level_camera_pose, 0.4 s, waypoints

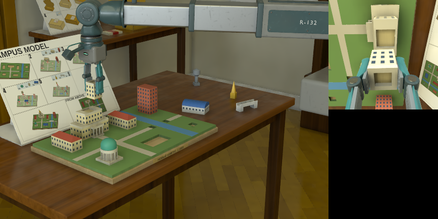R -214 479 1569, 1 100 0, -78 0 62, 33. Base. Camera 646, 0 33 94, 100 0 0
R446620642501600500422500562033 B500500500

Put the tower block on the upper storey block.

R442627639500600500423500563023
